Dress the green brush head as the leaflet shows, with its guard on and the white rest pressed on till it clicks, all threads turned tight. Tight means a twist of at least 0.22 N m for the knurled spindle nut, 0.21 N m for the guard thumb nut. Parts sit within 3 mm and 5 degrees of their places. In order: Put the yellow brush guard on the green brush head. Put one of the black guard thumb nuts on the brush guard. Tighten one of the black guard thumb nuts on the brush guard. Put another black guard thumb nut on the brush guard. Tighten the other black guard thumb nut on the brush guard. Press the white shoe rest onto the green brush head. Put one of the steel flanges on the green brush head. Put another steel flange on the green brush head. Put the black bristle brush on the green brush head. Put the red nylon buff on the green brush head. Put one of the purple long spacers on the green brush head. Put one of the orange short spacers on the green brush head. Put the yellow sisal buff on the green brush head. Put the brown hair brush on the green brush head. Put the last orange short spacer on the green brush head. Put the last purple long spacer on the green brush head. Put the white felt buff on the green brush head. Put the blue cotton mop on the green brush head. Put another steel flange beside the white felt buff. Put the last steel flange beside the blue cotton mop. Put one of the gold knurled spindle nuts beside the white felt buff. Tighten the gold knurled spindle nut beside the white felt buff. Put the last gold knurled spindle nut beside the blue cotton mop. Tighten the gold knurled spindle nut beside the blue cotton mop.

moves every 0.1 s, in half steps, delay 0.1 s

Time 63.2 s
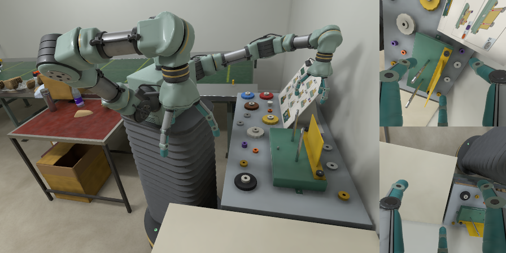C533 R487585370500600500555500584142t500418647i571541647m429541647e418534386 L623621482491599495576510564117t500567647i557467647m443467647e583580536

L435564550507434498500
L439592548507432498500
L451610540505436497500
L460616529505440497500e501598545
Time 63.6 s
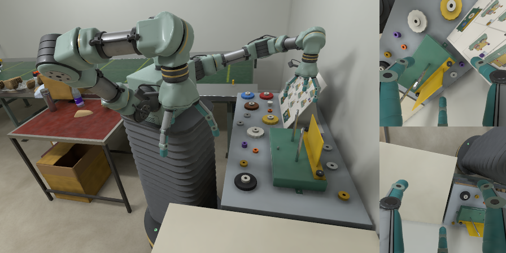C533 R487585370500600500555500584142t500418647i571541647m429541647e418535386 L613627489495600497549505587121t500569646i559465647m441466647e584587551

L468620523505446497500e496600533
L472620518504448495500
L476618516503454497500
L480610515503460497500
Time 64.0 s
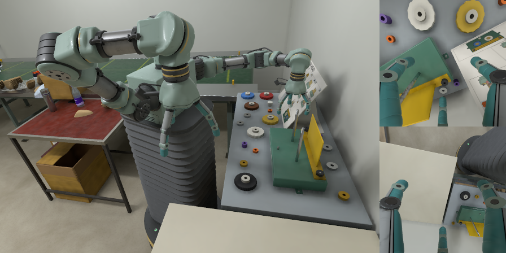C533 R487585370500600500555500584142t500418647i571541647m429541647e418534385 L607648494498600499516501599121t500569646i559465647m441466647e583605558

L487590510501472498500
L492568504501484498500
L501540493
L508516484
